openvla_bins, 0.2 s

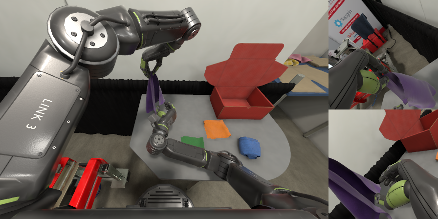R -9 -19 574, -37 -51 77, 91 -35 21, 27, tips 15 26 124, 21 68 125, 4 68 125, -13 68 122, -28 70 109. L -57 -163 491, -14 65 74, 99 17 4, 0, tips 16 -44 122, 22 -55 125, 4 -57 124, -13 -52 122, -28 -54 109. Base. Head 0 48. Camera 1360, 0 -67 -74

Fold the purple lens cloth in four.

128 128 128 128 129 129 74 128 127 128 128 128 128 128 129 128 128 128 128 128 128 128 128 128 128 128 128 128 0 128 128 128 128 128 128 128 128 128 128 128 128 128 128 128 128 128 128 128 128
